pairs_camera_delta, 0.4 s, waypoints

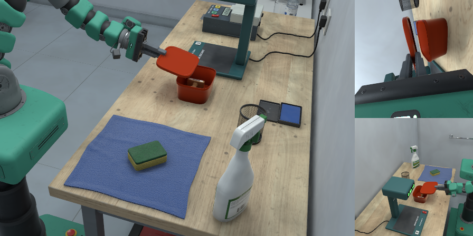R -53 -219 1310, 92 39 -8, -26 73 63, 9. Camera 747, 6 -80 -60

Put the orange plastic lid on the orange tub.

position x=+71 y=+18 z=-1 rotation rx=+0.9 ry=-1.9 rz=+1.8 grip=-2
